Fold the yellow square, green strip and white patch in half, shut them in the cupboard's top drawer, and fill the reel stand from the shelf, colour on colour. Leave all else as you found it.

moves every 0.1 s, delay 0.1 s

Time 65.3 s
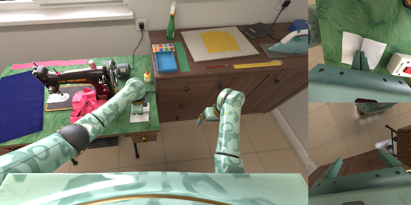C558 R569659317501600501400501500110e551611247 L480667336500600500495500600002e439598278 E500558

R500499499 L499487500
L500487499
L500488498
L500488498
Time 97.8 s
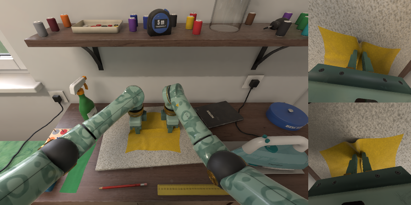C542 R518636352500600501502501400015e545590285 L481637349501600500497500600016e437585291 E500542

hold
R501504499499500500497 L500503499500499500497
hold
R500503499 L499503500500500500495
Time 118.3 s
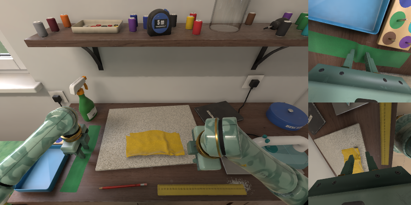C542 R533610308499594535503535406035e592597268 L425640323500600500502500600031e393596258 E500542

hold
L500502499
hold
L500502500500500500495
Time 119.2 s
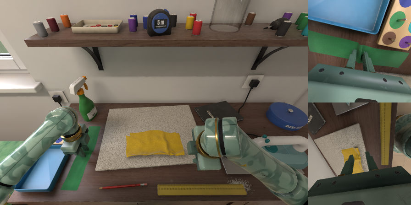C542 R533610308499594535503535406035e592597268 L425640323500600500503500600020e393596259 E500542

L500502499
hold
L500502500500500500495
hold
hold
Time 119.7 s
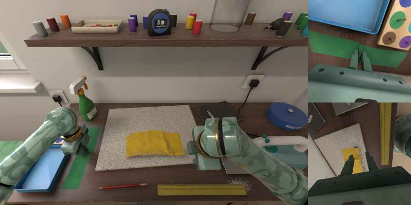C542 R533610308499594535503535406035e592597268 L425640323500600500503500600011e393596258 E500542

L500503499
L500503499500500500497
hold
L500502500
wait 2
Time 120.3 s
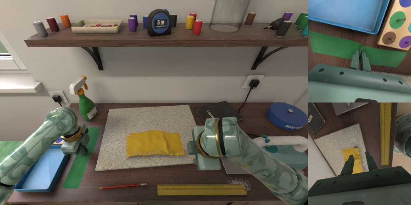C542 R533610308499594535503535406035e592597268 L425640323500600500503500600007e393596258 E500542

hold
hold
hold
L500503499
hold
L500502499
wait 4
L500503499
hold
hold
hold
L500502499
hold
hold
hold
L500503499
hold
hold
hold
L500502499
hold
hold
hold
L500503499
hold
hold
hold
L500502499
hold
hold
hold
L500503499
hold
hold
hold
L500502499
hold
hold
L500503499
hold
hold
L500502499
hold
hold
L500503499
hold
hold
hold
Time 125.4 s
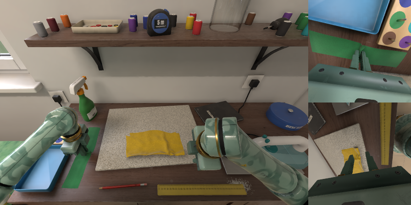C542 R533610308499594535503535406035e592597268 L425640323500600500503500600007e393596258 E500542

L500501499
L500499499
L500494500
L500489500502500501500
L500486500503500501495
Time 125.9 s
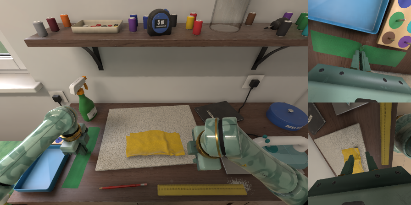C542 R533610308499594535503535406035e592597268 L425639322500600500502500600005e393595259 E500542

L500485499503500500500
L500485500503500499500
L500485500504500500500
L500484500504500500500
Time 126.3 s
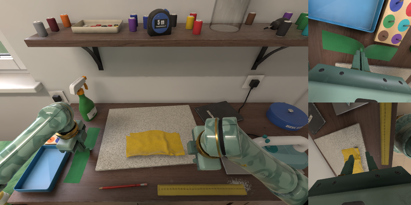C542 R533610308499594535503535406035e592597268 L425632323500600506502494600002e390593258 E500542

L500484500504500500500
L500485501505500500500
L500485501505500500500e497499497
L500485501505500499500
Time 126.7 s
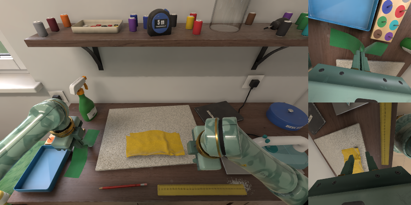C542 R533610308499594535503535406035e592597268 L425626323500599513503487599002e387590258 E500542

L500484501505500500500
L500484501505500500500
L500484502505500500500
L501484502506500500500
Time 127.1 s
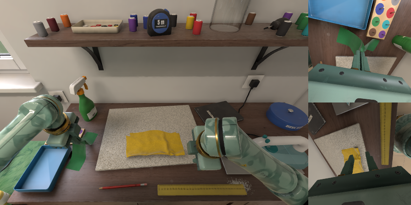C542 R533610308499594535503535406035e592597268 L425619323500598520502480598002e385589257 E500542

L501484502506500500500
L500485502506500500500
L500484503506500499500
L500484503506500499500e499500499
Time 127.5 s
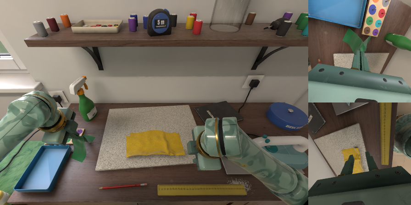C542 R533610308499594535503535406035e592597268 L425612324500596529502471596002e383587257 E500542

L500484503506500500500
L501486502506500500500
L500488502505500500500
L500491501503500500500
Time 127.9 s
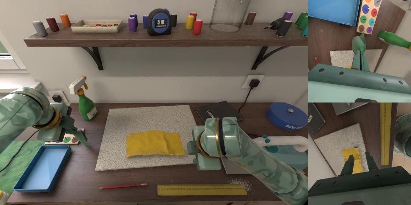C542 R533610308499594535503535406035e592597268 L425605326501593538502462593002e382586256 E500542

L500494501502500500500
hold
hold
hold
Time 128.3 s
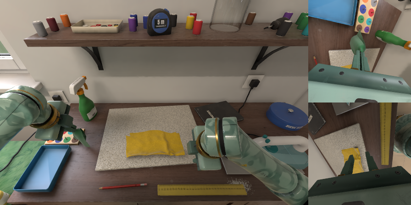C542 R533610308499594535503535406035e592597268 L425603326501592540502460592002e382586256 E500542

hold
hold
hold
hold
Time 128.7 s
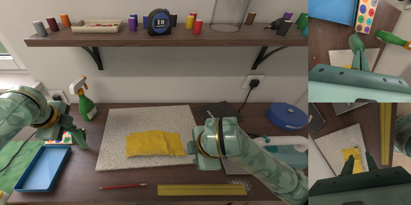C542 R533610308499594535503535406035e592597268 L425603326501592540502460592002e382586256 E500542

hold
hold
hold
hold
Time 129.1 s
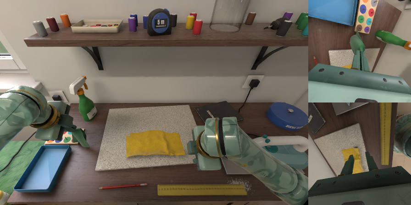C542 R533610308499594535503535406035e592597268 L425603326501592540502460592002e382586256 E500542

hold
hold
hold
hold
hold
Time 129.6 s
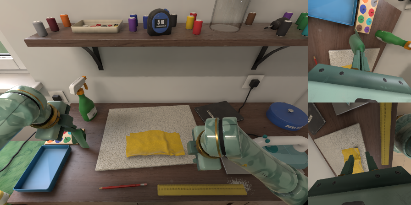C542 R533610308499594535503535406035e592597268 L425603326501592540502460592002e382586256 E500542

hold
hold
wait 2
L501499500
L503498500501500500500
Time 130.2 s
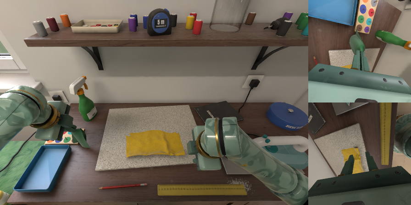C542 R533610308499594535503535406035e592597268 L425603326501592540502460592002e382586256 E500542

L507498499
L509498499501501500500
L510499499502501500500
L510500497
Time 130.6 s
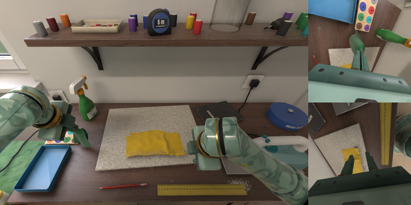C542 R533610308499594535503535406035e592597268 L428603326501591541503459591002e383586257 E500542

L509502495502500500500
L506504495502500500500
L504506493e503509491
L502507491502500500500
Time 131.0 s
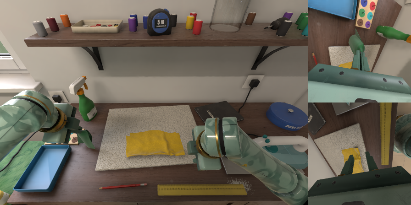C542 R533610308499594535503535406035e592597268 L431604324501590544503456590002e384587257 E500542

L501509490502500500500
L500509490502500500500
L500509491502500500500
L500508490
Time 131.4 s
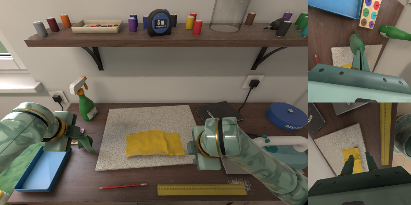C542 R533610308499594535503535406035e592597268 L432608321501589546502454589002e384591251 E500542

L500508489502500500500
L500508489
L500508489502500500500
L500507489e500505484
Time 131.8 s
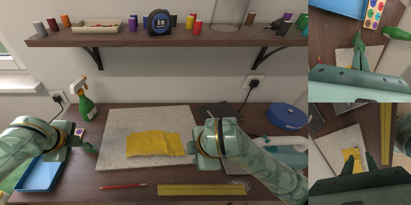C542 R533610308499594535503535406035e592597268 L432611316501588548502452588002e383593245 E500542

L500507489502500500500
L500508490
L500508490502500500500
L500507489
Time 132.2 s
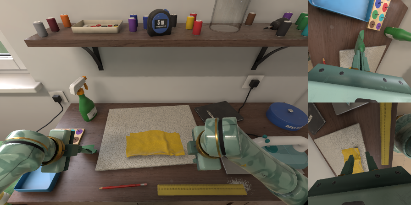C542 R533610308499594535503535406035e592597268 L432615312501586550502450586002e383594237 E500542

L500507489502500501500
L500508490502500501500
L500506494
L499503497
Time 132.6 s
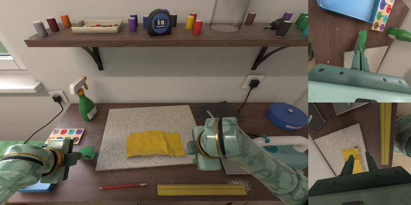C542 R533610308499594535503535406035e592597268 L432618307501585553502447585002e382594231 E500542

hold
hold
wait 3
L501500501 B499500500
L501500503 B497500500
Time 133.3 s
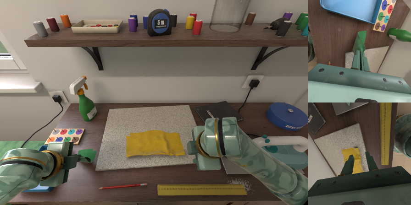C542 R533610308499594535503535406035e592597268 L431619307501585553502447585002e382594229 E500542

L500499504 B496500500
L500499504 B495501500
L501500506 B494501500
L500500508501500499500 B492500500
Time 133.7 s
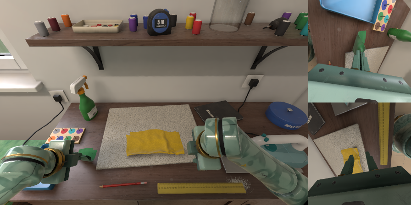C542 R533610308499594535503535406035e592597268 L432619308501585553502447585002e382595231 E500542

L501499508 B491500500
L502498509 B490501500
L501499511 B489501500
L500500512 B488501500
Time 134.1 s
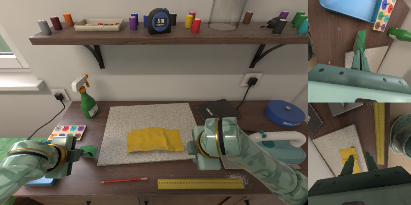C542 R533610308499594535503535406035e592597268 L432619312501585553502447584002e383596234 E500542

L501499512e507505510 B488501500
L501499512e508506510 B487501500
L501500514e507504511 B485502500
L501499515 B485502500
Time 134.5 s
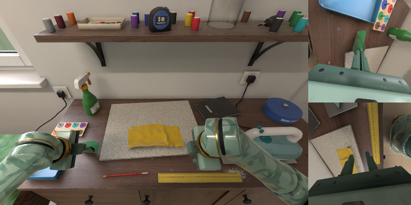C542 R533610308499594535503535406035e592597268 L432619318501585553502447585002e386597238 E500542

L501499514 B485501500
L502500516 B484501499
L502499516 B483501499
L501499515 B483501500
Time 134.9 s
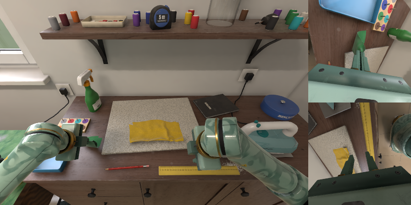C542 R533610308499594535503535406035e592597268 L433619324501585553502447585002e389598243 E500542

L501499516 B483502500
L501499517 B483502500
L501499517 B483501500
L502499515 B484501500
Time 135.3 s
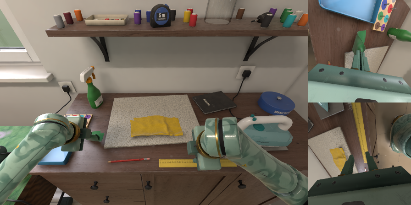C542 R533610308499594535503535406035e592597268 L434619332502585553502447585002e391599249 E500542

L502499515 B484501500
L501499516 B484501500
L501499515 B484502500
L501499514 B485502500
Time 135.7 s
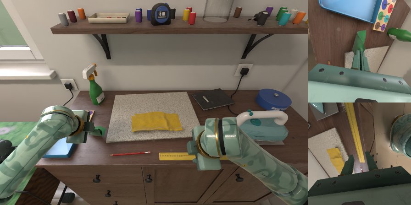C542 R533610308499594535503535406035e592597268 L434619339502585553502447585002e394598255 E500542

L501500514 B486501500
L501500513 B487501500
L501499512 B488501500
L501499510 B489501500
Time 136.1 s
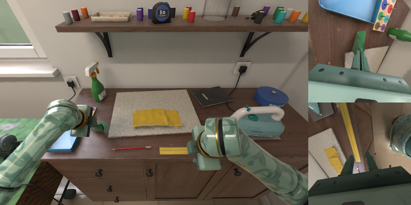C542 R533610308499594535503535406035e592597268 L435619345502585553502447585002e397598259 E500542

L501499510 B489501500
L500499509e507501506 B490501500
L500499508 B492501500
L501499507 B493500500
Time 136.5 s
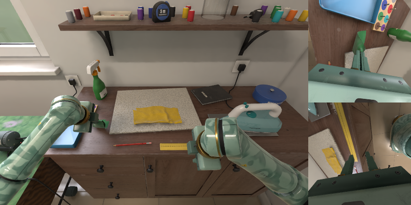C542 R533610308499594535503535406035e592597268 L435619350502585553502447585002e399598262 E500542

L500500505 B494500500
L501500504 B495500500
L500499503 B497500499
B498501500
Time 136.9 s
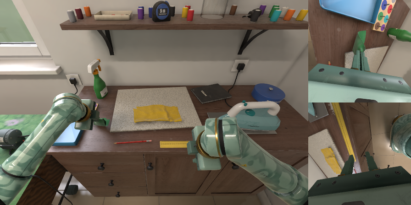C542 R533610308499594535503535406035e592597268 L435619352502585553502447585002e401598264 E500542

hold
hold
hold
hold
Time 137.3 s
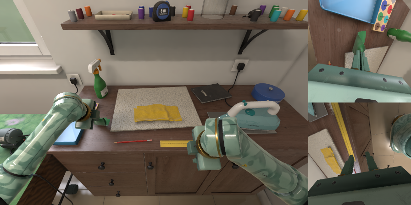C542 R533610308499594535503535406035e592597268 L435619353502585553502447585002e401597264 E500542

L500501498
L500502496501500500500
L500505494
L500507492502500500500
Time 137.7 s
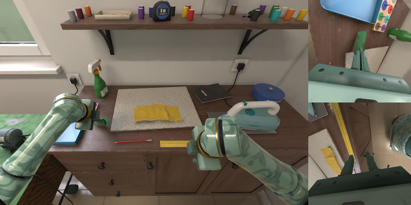C542 R533610308499594535503535406035e592597268 L435619352502584554502446584002e400598263 E500542

L500508490
L500509490502500500500
L501509490502500500500
L500509490502500500500
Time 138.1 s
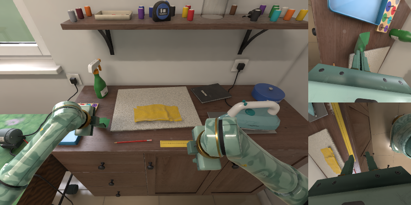C542 R533610308499594535503535406035e592597268 L435623348502583556502444583002e399599259 E500542

L500509490502500500500
L500509490502500500500
L500509490502500500500
L500509490502500500500
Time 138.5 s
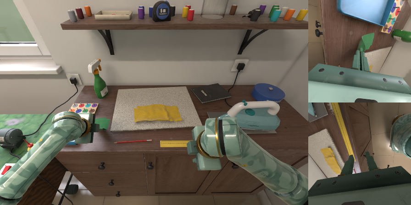C542 R533610308499594535503535406035e592597268 L435627344502581558502442581002e397601253 E500542

L500509490502500500500
L500509490502500500500
L500509490503500500500
L500509490
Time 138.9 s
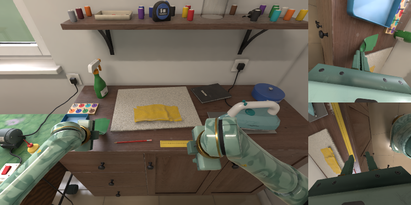C542 R533610308499594535503535406035e592597268 L435631340502579561502439579002e395602247 E500542

L500509490502501500500
L500508491502501500500
L500506493502500500500
L500504496
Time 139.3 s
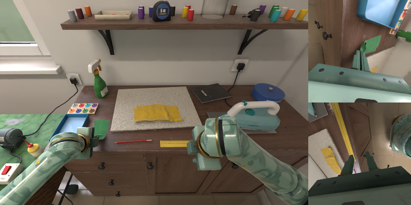C542 R533610308499594535503535406035e592597268 L435635336502577563502437577002e394603242 E500542

hold
hold
hold
L500500499500500500511
hold
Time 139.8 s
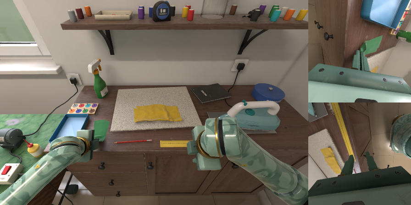C542 R533610308499594535503535406035e592597268 L435636335502577564502436577002e393603240 E500542

L500499500
L500499500
hold
hold
L500499498
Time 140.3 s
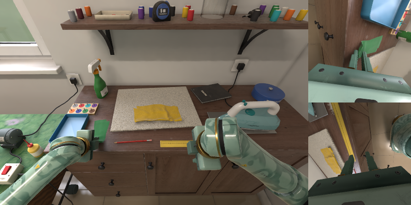C542 R533610308499594535503535406035e592597268 L435636335502577564502436577013e393603240 E500542

L500499495
L500498493
L500497492
L500497490
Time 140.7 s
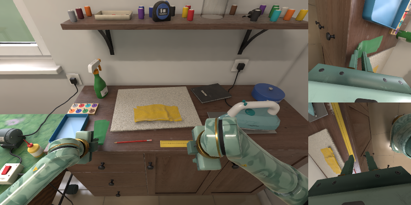C542 R533610308499594535503535406035e592597268 L435636333502577564502436577013e393603239 E500542

L500497489
L500497491
hold
hold
